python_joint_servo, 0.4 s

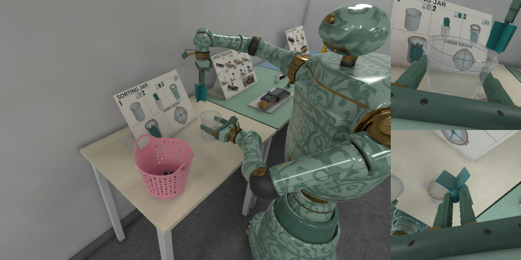R joints 107 72 -86 95 -131 125 -29, 473 -446 1035, 1 0 -100, 14 -99 0, 13. L joints 69 -2 -106 93 123 67 85, 450 -224 931, 69 -72 0, -72 -69 1, 86. Torso joints 290. Base. Camera 566 625 1483, -5 -82 -57, -100 5 1
right.servo_j([1.865, 1.259, -1.500, 1.654, -2.284, 2.190, -0.506])
right.gripper.move(0.013)
left.servo_j([1.198, -0.027, -1.847, 1.630, 2.139, 1.166, 1.485])
left.gripper.move(0.086)
torso.move(0.290)
base.move(0.000, 0.000, 0.000)

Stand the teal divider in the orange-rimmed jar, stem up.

right.servo_j([1.814, 1.138, -1.433, 1.880, -2.232, 2.186, -0.202])
right.gripper.move(0.007)
left.servo_j([1.092, -0.056, -1.905, 1.447, 1.982, 1.105, 1.651])
left.gripper.move(0.077)
